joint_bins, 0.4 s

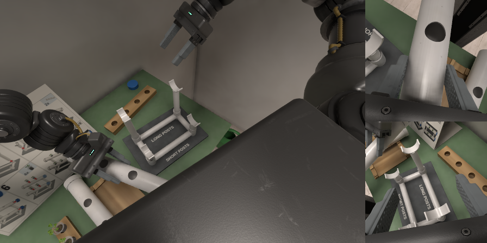R joints 96 63 -78 115 -59 31 -106, 481 -234 361, 7 73 -68, 99 -11 -1, 78. L joints 81 25 -93 117 -63 22 -136, 315 48 170, -54 -37 -76, -60 80 5, 49. Torso joints 833. Base. Head -33 59. Camera 107 -36 664, 44 -28 -85, -54 -84 0

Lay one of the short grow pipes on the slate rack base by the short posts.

128 128 128 128 128 128 128 181 124 119 145 140 143 91 202 90 128 128 128 128 128 128
